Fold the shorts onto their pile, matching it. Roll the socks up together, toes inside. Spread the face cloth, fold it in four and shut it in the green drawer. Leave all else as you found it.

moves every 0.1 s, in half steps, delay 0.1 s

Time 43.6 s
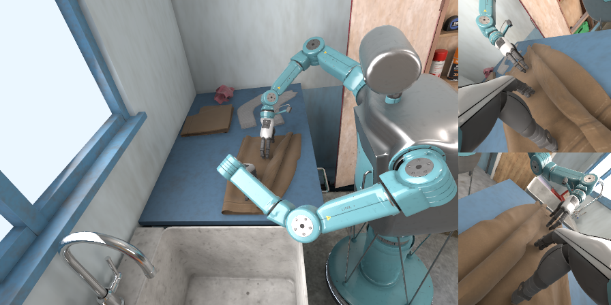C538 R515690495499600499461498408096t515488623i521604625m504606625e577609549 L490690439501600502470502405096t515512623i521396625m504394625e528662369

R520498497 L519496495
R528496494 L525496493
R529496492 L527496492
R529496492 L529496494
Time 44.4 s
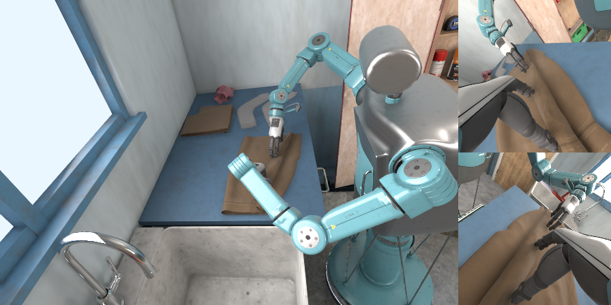C538 R525689492499600499461498408096t515488623i521604625m504606625e584606551 L500689437500600502470502405096t515512623i521396625m504394625e530667362

R524498495 L522498496
R513500496 L514500498
hold
R500500500
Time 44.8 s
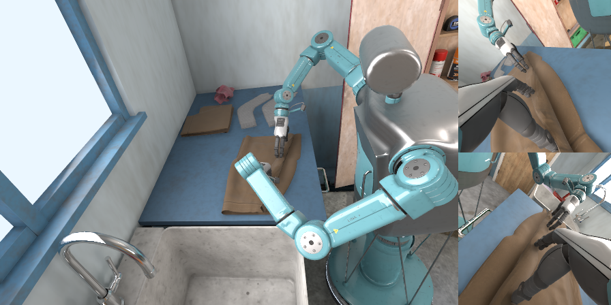C538 R530689492499600499461498408096t515488623i521604625m504606625e587605552 L505689436500600502470502405096t515512623i521396625m504394625e532669360

hold
hold
hold
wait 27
R504504499 L504504499
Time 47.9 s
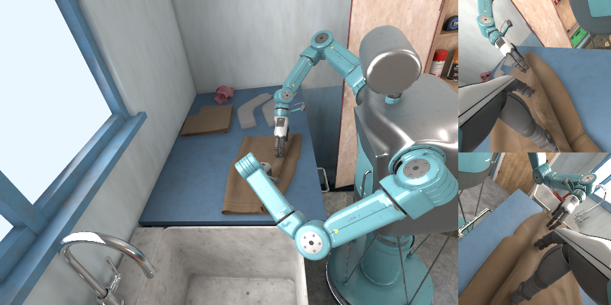C538 R530689492499600499461498408096t515488623i521604625m504606625e587605552 L505689436501600502470502405096t515512623i521396625m504394625e532669360

R508508500 L510506497
R512506499 L514506498
R514502498 L516504498
R516502498 L518502497
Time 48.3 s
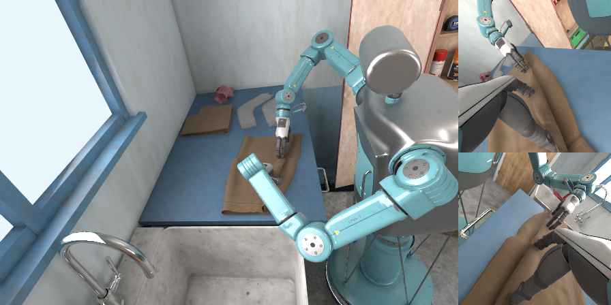C538 R532690491499600499461498408096t515488623i521604625m504606625e587605552 L507690435500600502470502405096t515512623i521396625m504394625e533670359

R518502497 L520500497
R518500497 L520500497
R520500497 L520502497
R519500495 L519502495
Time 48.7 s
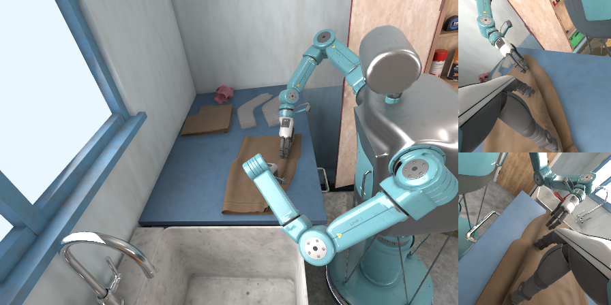C538 R536690491499600499461498408096t515488623i521604625m504606625e590605553 L511690435500600502470502405096t515512623i521396625m504394625e534672358

R517500495 L519500495
R517500495 L517500495
R515500496e512508505 L516500498
Re507508504
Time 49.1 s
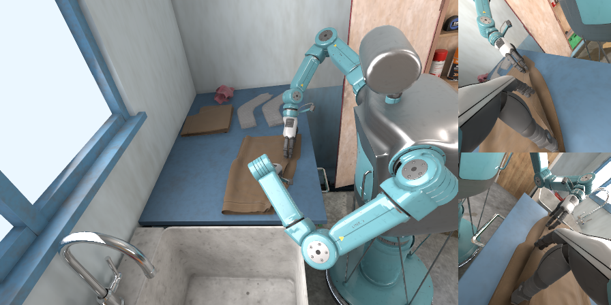C538 R539690490499600499461498408096t515488623i521604625m504607625e592603553 L515690433500600502470502405096t515512623i521396625m504394625e535673356

L502500499
R502500499
hold
hold
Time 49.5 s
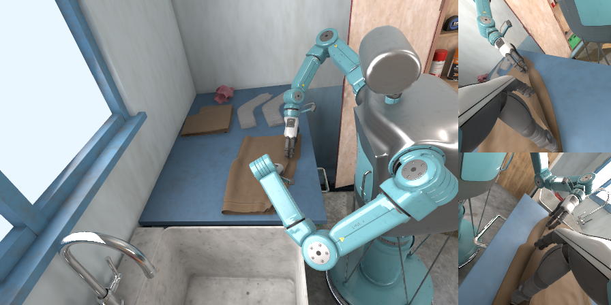C538 R540690489499600499461498408096t515488623i521604625m504607625e593604553 L516690433501600502470502405096t515512623i521396625m504394625e536674355

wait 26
R504502499 L508500500
R510502499 L514502498
R514500498 L518502497
R514500498 L518500497
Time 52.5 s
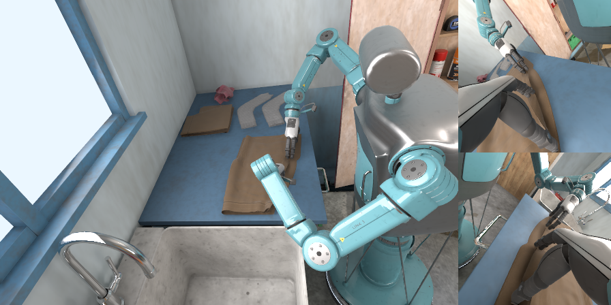C538 R541690489499600499461498408096t515488623i521604625m504607625e593604553 L517690433501600502470502405096t515512623i521396625m504394625e536674355

R516502498 L520500497
R516502498 L520502497
R514500498 L520502497
R514500498 L520500497
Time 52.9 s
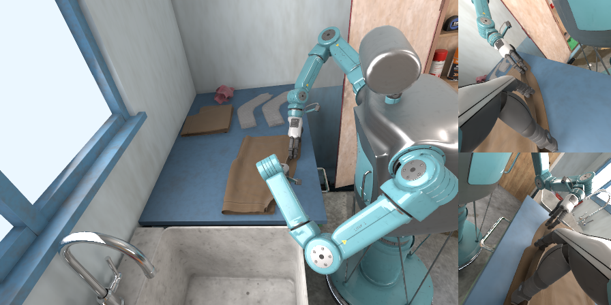C538 R545690489499600498461498408096t515488623i521604625m504607625e595603554 L521690432500600502470502405096t515512623i521396625m504394625e538676353

R514500498 L520500497
R513498496 L520500497
R513494496 L520494497
R512488499 L520488497
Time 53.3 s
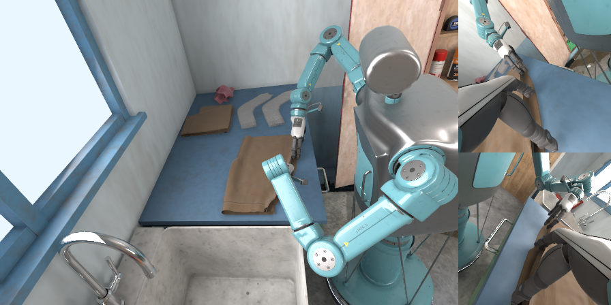C538 R548690488499600498461498408096t515488623i521604625m504607625e597602554 L526690432500600502470502405096t515512623i521396625m504394625e539677352

R508484500499498498500 L513484496
R504478501 L505480496500498500500
R494472502500496500500 L493474496500496500500
R488468503500496500500 L484468494500496500500
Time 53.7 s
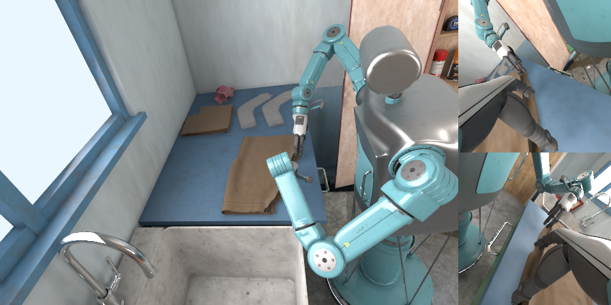C538 R549687488500600498462498407096t515488623i521604625m504607625e601602554 L529687431500600502471502404096t515512623i521396625m504394625e539677352

R481466505500496500500 L476464494500496500500
R477464506500496500500 L469462494500496500500
R475462507500496500500 L464462491
R475466507 L467466493500498500500
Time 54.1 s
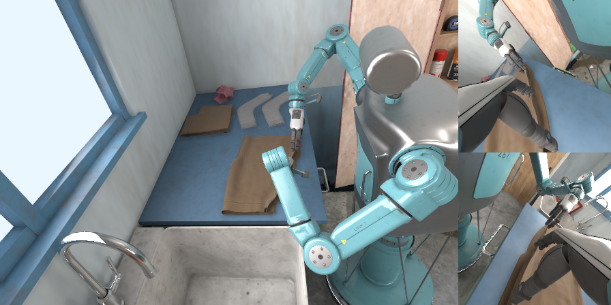C538 R546679489499600498465498406096t515488623i521604625m504607625e602602554 L524679430500600502474502404096t515512623i521396625m504394625e535672352

R484480502500498500500 L480480495500498500500
R494494502 L493492498
hold
R500500500
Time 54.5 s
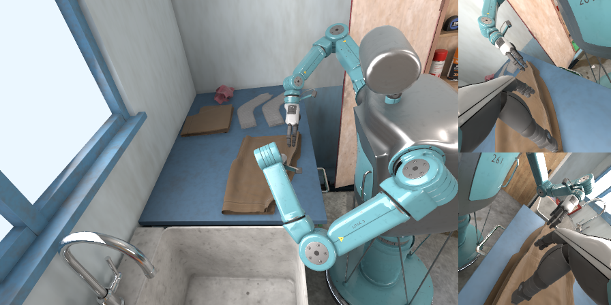C538 R542675490499600498467498406096t515488623i521604625m504607625e601601554 L519675429501600502475502403096t515512623i521396625m504394625e532669353

hold
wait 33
B506500500
B519500500
B531500499
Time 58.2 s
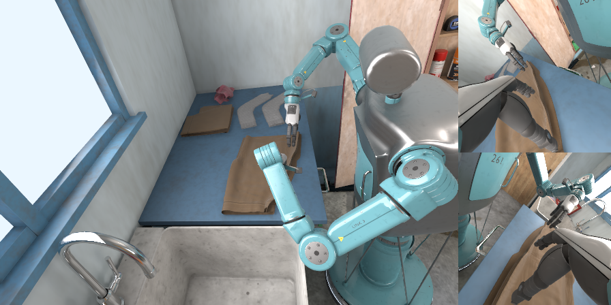C538 R542674490499600498467498406096t515488623i521604625m504607625e600601554 L519674429500600502475502403096t515512623i521396625m504394625e531669353

B534500499
B526500499
B512500500
hold
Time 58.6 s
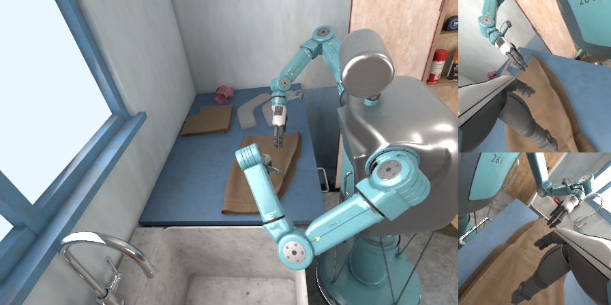C538 R528675492500600498466498406096t515488623i521604625m504607625e588601556 L505675431501600502474502403096t515512623i521396625m504394625e518669355

hold
hold
hold
hold
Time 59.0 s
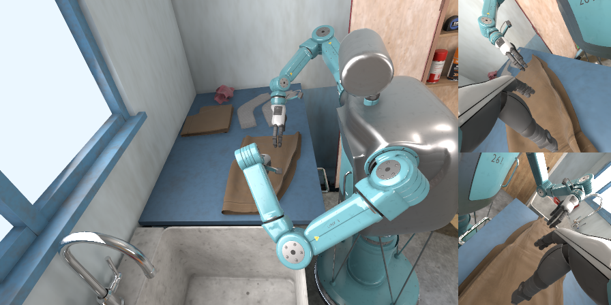C538 R528675492499600498466498406096t515488623i521604625m504607625e587601556 L505675431500600502474502403096t515512623i521396625m504394625e518669355

hold
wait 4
R499500496t500502501i500499500m500499500 L498500499t500498501i500501500m500501500
R490500474t500511502i500494501m500494500 L487500497t500489502i500506501m500506500
R483500447502498499500t500516501i500489500m500488500 L475500492500498500500t500483501i500511500m500512500
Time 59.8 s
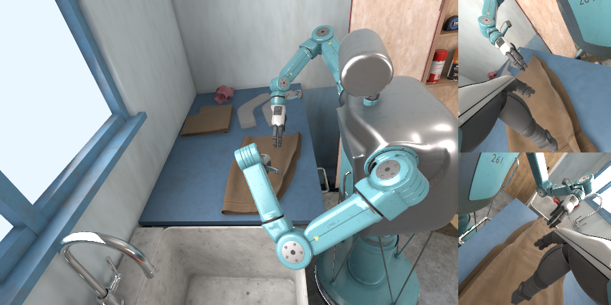C538 R528675492499600498466498406096t515488623i521603625m504607625e587601556 L505675431500600502474502403096t515512623i521397625m504394625e518669355

R476502430502496499500t500512501m500488500 L468500488502498499500t500486501m500512500
R474500424500494500500t500508500m500488500 L466500489502498499500t500490500m500512500
R474500422500494500500i500494499m500488500 L466500491t500490500i500506499m500512500
R474500422502496499500t500501498i500489500m500488500 L466500489502498499500t500488500i500511500m500512500
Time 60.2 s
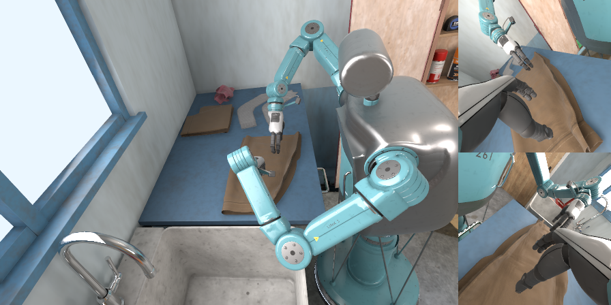C538 R524675478500600500469500405074t515504627i521592625m504593625e572591547 L499675429501600503476503403073t515496625i521408625m504407625e517667354

R473502420502496499500t500506499i500487500m500488500 L465502487502496499500i500513500m500512500
R473502418500496500500t500510500i500490500m500495500e433488438 L465502487t500497500i500510500m500505500
R473502420500494500500t500510500i500495500m500495500e434520458 L464502489501498502500t500498500i500505500m500505500
R474502422500494500500t500503500i500497500e435556483 L464502489502498501500t500498500m500501500
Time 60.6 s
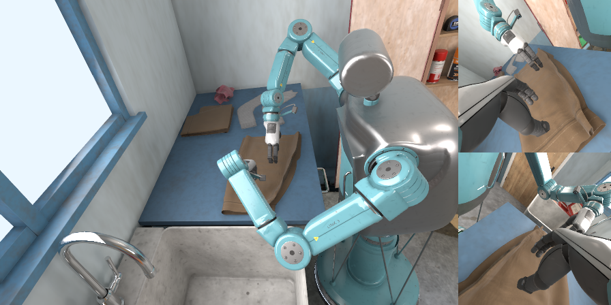C538 R518675461501600502472502404056t515509625i521579625m504580625e555585532 L491675426501600504478504403049t515485625i521421625m504420625e516666353

R473504425500494500500t501514498i500489498m500492498e435586498 L467502486502496499500t501485498i500509499m500506499
R469502434500494500500t500502500i500499500m500499500e438608503 L470504488502496499500t500500499i500501500m500501500
R479500462t500508499i500496499m500497499e464576504 L468504488t500501500m500501500
R493498490t500497501i500506501m500502501e491528505 L472502489502498501500
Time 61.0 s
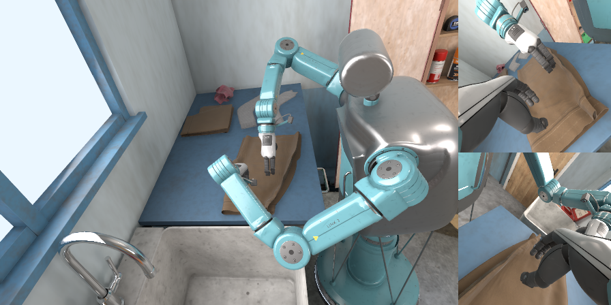C538 R512676445502600503477503403038t515520624i521571624m504574624e541602529 L484676424501600505480505402036t515477624i521427625m504424625e516664353

Rt500498500 L486502494i500498500
R500500500 L495502497500498500500t500501500
Rm500501500
hold
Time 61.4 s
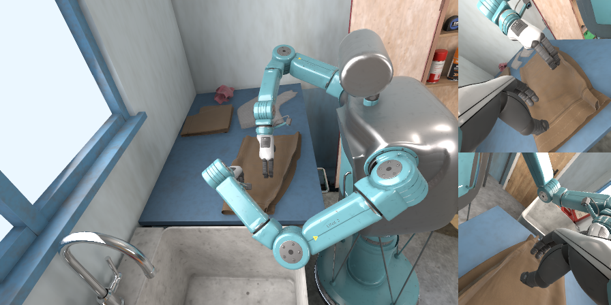C538 R511676443501600502477503403044t515517624i521577625m504576625e540605530 L480676422501600506481506402044t515483624i521424625m504423625e515663353

R502498499 L500498500
R502490499e504490501 L500490500e502488501
R500474500501500502500e508478500 L502474499e507472502
R502458499e512466499 L502458501501500502500e509456504
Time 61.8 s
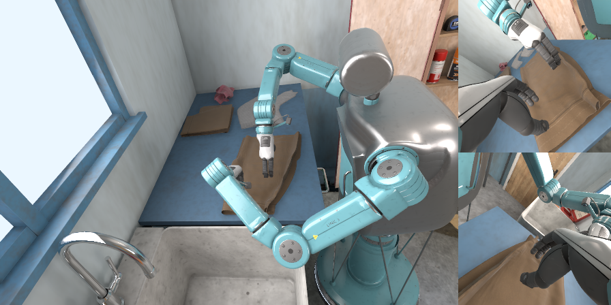C538 R511674443501600502477502403045t515517624i521577625m504577625e540605530 L480674422501600506481506402045t515483624i521423625m504423625e515662353

R502450499e514462498 L502448501e508448506
R500448500e513462501 L500448500e507448509
R500456500e510468499 L500456500e508452506
R500460500e510468499 L500460500e508454506
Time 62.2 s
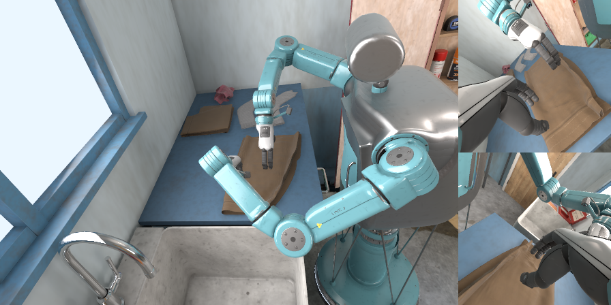C538 R511663443500600502477502403045t515517624i521577625m504577625e543597529 L480663422500600506481506402045t515483624i521423625m504423625e517652354

R498462501e508470500 L500462500e510456506
R498460501e508470500 L500462500e508454506
R500464500e508472500 L500464500e508456508
R500468500e506474498 L500466500e510458507
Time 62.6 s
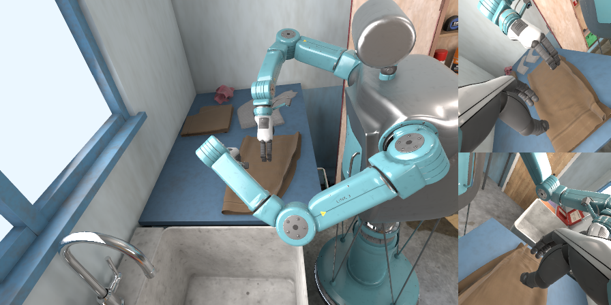C538 R511654443500600502477502403045t515517624i521577625m504577625e545590529 L480655422500600506481506402045t515483624i521423625m504423625e519642355

R500476500e506476498 L498476501e510462507
R498490501e504486499 Le506480507
Re500498500 L498502499499500498500
R500502500499500498500
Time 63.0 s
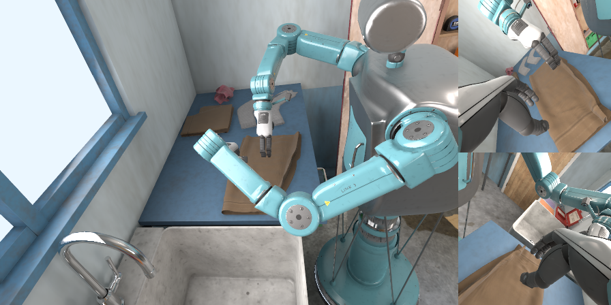C538 R511651443500600502477502403045t515517624i521577625m504577625e546585528 L480651422501600506481506402045t515483624i521423625m504423625e521635357

L500496500
hold
R501498502
R499498502
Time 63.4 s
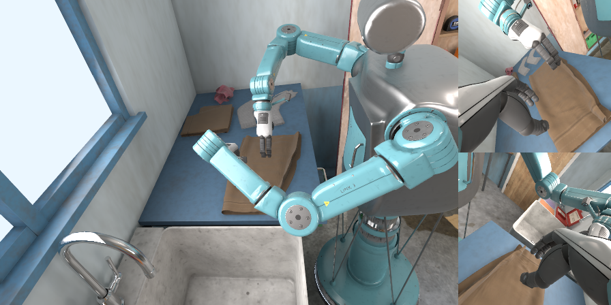C538 R511651443501600502477502403045t515517624i521577625m504577625e546586529 L480651422501600506481506402045t515483624i521423625m504423625e521635357

R498496509498502501500e507490504
R496492516497504503500e513484511
R494488524495504504500e521476517
R491484534493506504500e526474520
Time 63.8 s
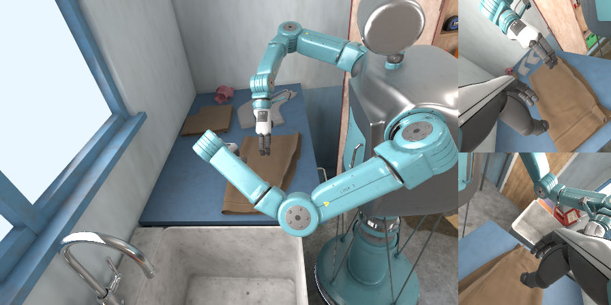C538 R511650446500600500476500403045t515517624i521577625m504577625e547584530 L480651422501600506481506402045t515483624i521423625m504423625e521635357

R489480541491510505500e534470524
R484472548489514505500e544466529
R482466555486516508500e553466535
R478460562482520511500e560470537
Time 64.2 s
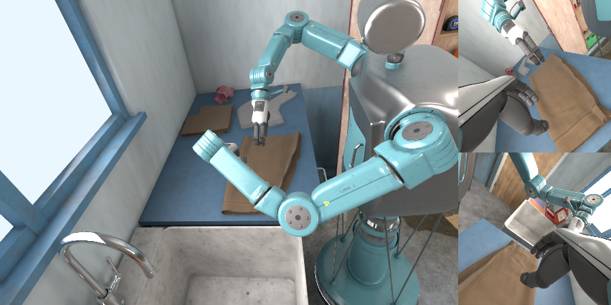C538 R508645455496600493468492406045t515517624i521577625m504577625e555578535 L480651422501600506481506402045t515483624i521423625m504423625e521635357

R476454569480526516500e569472539
R474448576478532519500e578476540
R471442583475538522500e584482539
R470442592474542524500e587492538
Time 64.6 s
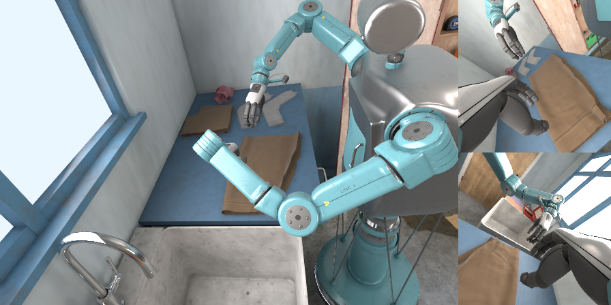C538 R502634470480596480451472417045t515517624i521577625m504577625e570572544 L480651422501600506481506402045t515483624i521423625m504423625e521635357

R472442599472546525500e589504537
R475448605472550525500e589516535
R483458609471552523500e586528532
R489472609472554518500e578540528
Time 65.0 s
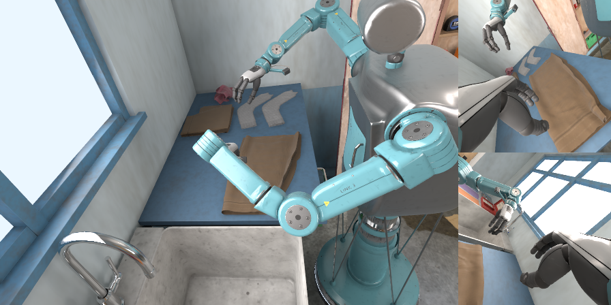C538 R495622491454584472434447447045t515517624i521577625m504577625e589573552 L480651422501600506481506402045t515483624i521423625m504423625e521635357

R496490605473554514500e569550524
R504512596474556505500e560564522
R512530578474550497500e544570517
R515550554476542488500e530570512
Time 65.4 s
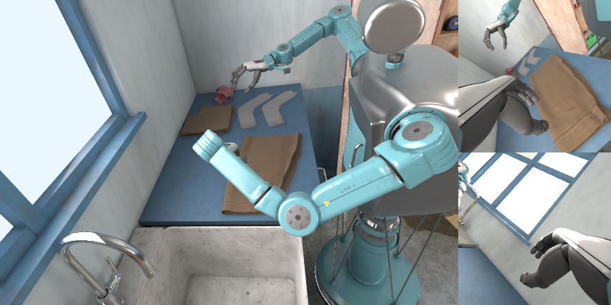C538 R494620513438575477426434488045t515517624i521577625m504577625e604584558 L480651422501600506481506402045t515483624i521423625m504423625e521635357

R514564529479534483500e515574508
R513568515486528479500e502570506
R511562511497524476500e494570502
R511556509509520473500e483566499 Le499500498
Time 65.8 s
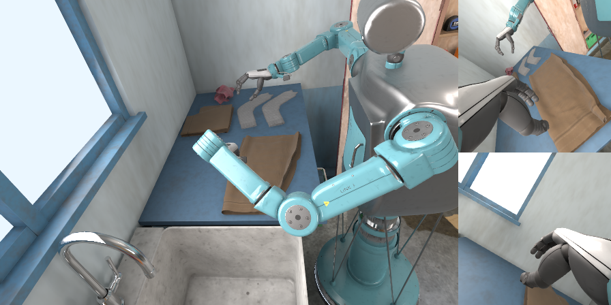C538 R497634520442580482418445515045t515517624i521577625m504577625e608600560 L480651422501600506481506402045t515483624i521423625m504423625e521635357

R512556499514514469500e472556497
R514550484514504469500
R520544474514498469500
R521538471514492469500
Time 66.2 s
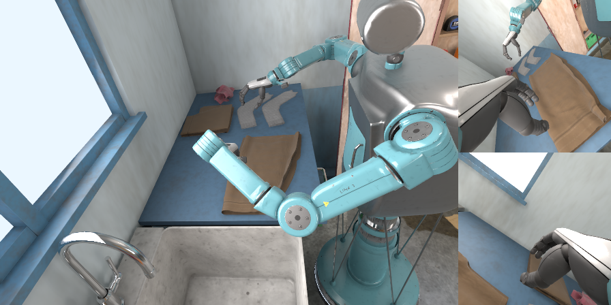C538 R501646518461592493409462517045t515517624i521577625m504577625e603613560 L480651422501600506481506402045t515483624i521423625m504423625e521635357

R521532471511490474500
R518526474511488478500e476516494
R515516479510490483500e478508496
R510510485507492488500
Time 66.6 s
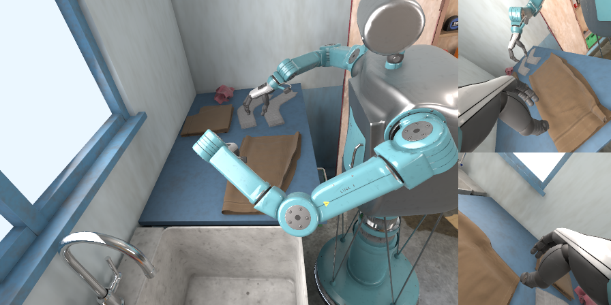C538 R506653513478598499403479507045t515517624i521577625m504577625e597620558 L480651422501600506481506402045t515483624i521423625m504423625e521635357

R506506490
R503502497
R500500500500500500500
hold
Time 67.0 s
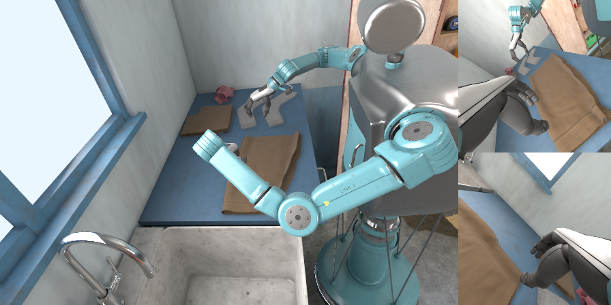C538 R507654511482598501402482505045t515517624i521577625m504577625e595621558 L480651422501600506481506402045t515483624i521423625m504423625e521635357

hold
hold
L499500498 B500500499
L501500496 B500500498
L502500491500498500500 B500500496
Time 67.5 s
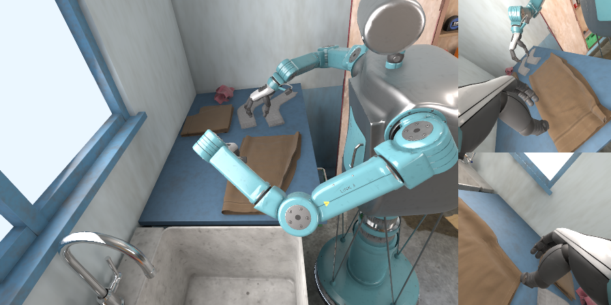C538 R507654511482598501402482505045t515517624i521577625m504577625e595621558 L480651422501600506481506402045t515483624i521423625m504423625e521635357

L501500489 B500500495
L501500487500496500500 B501500494
L502500485500496500500 B501499492
R500500500 L501502481500496500500 B501499491
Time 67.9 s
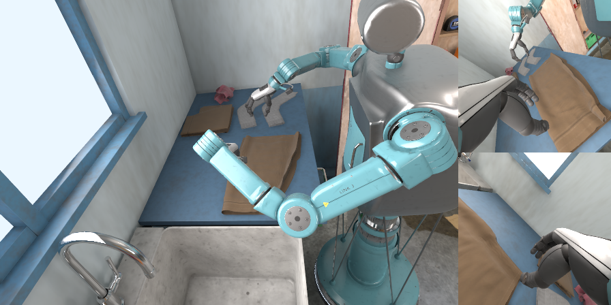C538 R508654513482598501402482506045t515517624i521577625m504577625e596621558 L480651422501600506481506402045t515483624i521423625m504423625e520635356

L502502479500496500500 B501500490
L503500476500496500500 B501500488
L504500473500494500500 B501500487
L503500472500494500500 B501499486
